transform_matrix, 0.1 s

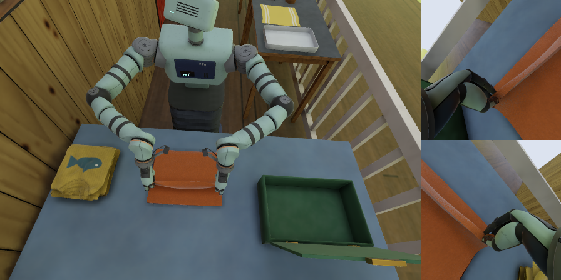R 637 -135 881, -18 0 -98, 98 0 -18, 2, tips 15 36 103, 19 50 105, 4 50 104. L 637 133 881, -18 0 -98, -98 0 18, 1, tips 12 -35 102, 17 -49 104, 3 -49 104. Base. Camera 935 70 1697, -53 2 -85, -4 100 5
right matrix: 0.000 0.983 -0.182 0.637 1.000 0.000 -0.003 -0.135 -0.003 -0.182 -0.983 0.881; gripper: 0.002; thumb: 0.015 0.036 0.103; index: 0.019 0.050 0.105; middle: 0.004 0.050 0.104
left matrix: -0.002 -0.983 -0.184 0.637 -1.000 0.003 -0.003 0.133 0.004 0.184 -0.983 0.881; gripper: 0.001; thumb: 0.012 -0.035 0.102; index: 0.017 -0.049 0.104; middle: 0.003 -0.049 0.104
base: 0.000 0.000 0.000

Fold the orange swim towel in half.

right matrix: 0.000 0.981 -0.195 0.646 1.000 0.000 -0.001 -0.135 -0.001 -0.195 -0.981 0.864; gripper: 0.000; thumb: 0.016 0.052 0.096; index: 0.017 0.035 0.099; middle: 0.004 0.045 0.102
left matrix: -0.001 -0.981 -0.196 0.646 -1.000 0.001 -0.002 0.133 0.002 0.196 -0.981 0.864; gripper: 0.000; thumb: 0.015 -0.050 0.095; index: 0.017 -0.037 0.099; middle: 0.004 -0.045 0.102
